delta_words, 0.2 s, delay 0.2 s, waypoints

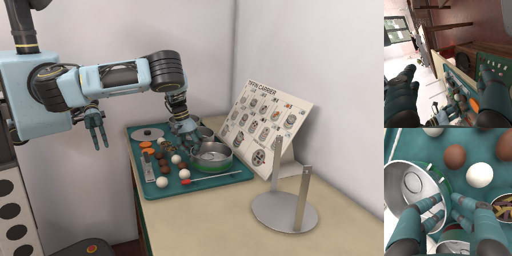R -2 480 936, 28 95 -13, -86 31 40, 11, tips 19 -14 130, 19 13 130, -19 13 130, -19 -12 130. L -373 416 945, 38 42 -82, -1 89 45, 112, tips 19 66 131, 19 -66 131, -19 -66 131, -19 66 131. Base. Camera 523, 0 38 93, 100 1 0

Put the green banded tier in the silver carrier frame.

R down 7 tipaway 0 open 4t500498502i500503502m500503502r500496502 L right 0 tipaway 0m500500500
